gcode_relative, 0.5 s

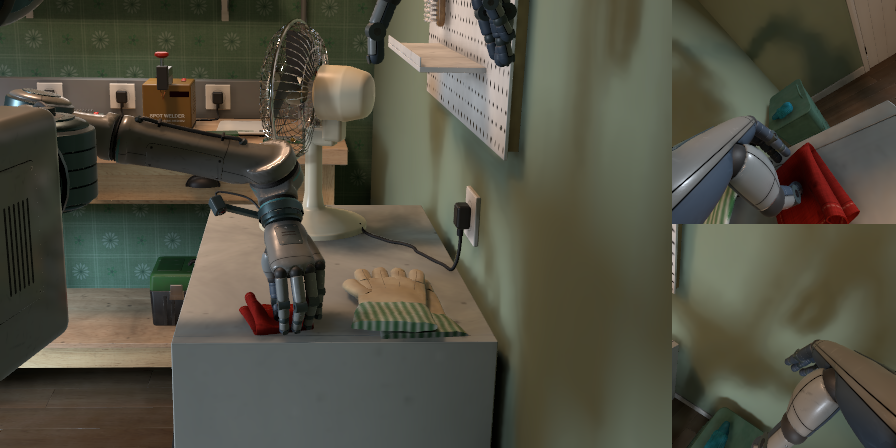R 504 144 425, 0 0 -100, 97 25 0, 93, tips 15 -10 122, 21 103 119, 4 105 123, -13 105 119, -28 101 98. L 273 455 19, 3 -4 -100, -50 86 -5, 37, tips 15 -21 122, 21 -73 123, 4 -73 123, -13 -74 119, -27 -75 108. Camera 592 -723 501, -20 94 -27, 98 21 2

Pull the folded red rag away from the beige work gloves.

T2 G91 G1 X6.8 Y-48.6 Z-0.1 A0.4 B0.3 C-9.0 S35.9
T2 M100 (thumb) 0.9 -0.9 -0.6
